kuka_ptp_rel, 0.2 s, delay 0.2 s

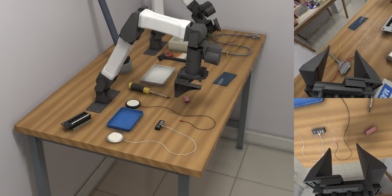R joints 0 29 70 86 89 -3, 397 -300 119, -7 2 -100, -4 100 3, 75. L joints -38 -4 145 11 27 87, 364 320 114, 72 -57 -40, -69 -51 -50, 75. Camera 860 -1698 929, -34 80 -50, 92 39 -2

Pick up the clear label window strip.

R: PTP_REL {A1 0.28, A2 0.80, A3 -0.93, A4 0.42, A5 -0.33, A6 2.32}
R: GRIP(28.5)
